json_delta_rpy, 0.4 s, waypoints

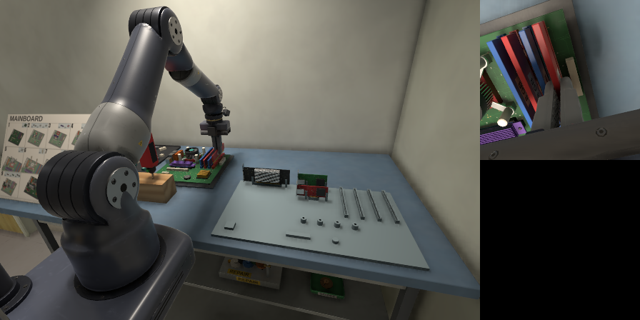R 624 14 70, 1 0 -100, 3 -100 0, 5. Base. Camera -183 -334 424, 86 28 -42, 27 -96 -7

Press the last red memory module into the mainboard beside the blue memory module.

{"arm": {"position": {"x": -1.3, "y": -1.0, "z": -4.3}, "rotation": {"roll": 1.0, "pitch": -0.2, "yaw": 0.0}, "grip": 0.00}, "base": {"forward": 0.0, "left": 0.1, "turn_left": 0.0}}
